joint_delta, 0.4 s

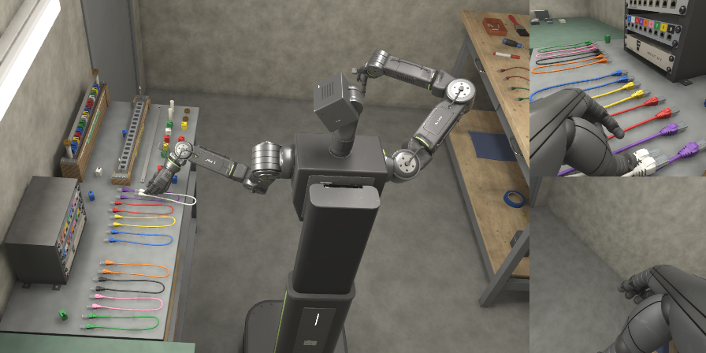R joints 127 44 -112 108 82 -69 65, 545 -160 353, 0 0 -100, 100 0 0, 81, tips 13 -10 103, 18 89 104, 3 90 105, -11 90 102, -24 88 86. L joints 32 -3 69 93 -77 -74 117, 266 624 45, 7 64 -77, 99 -12 0, 11, tips 13 -23 104, 13 -56 106, 5 -37 63, -8 -34 56, -18 -33 50. Torso joints 812. Base. Camera -1159 343 1588, 70 -7 -71, -2 -100 8

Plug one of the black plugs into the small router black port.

R499500500499500500500500 L453529585559583542416526t500517500i500483500m499500500r499500500l501501499 B500500500
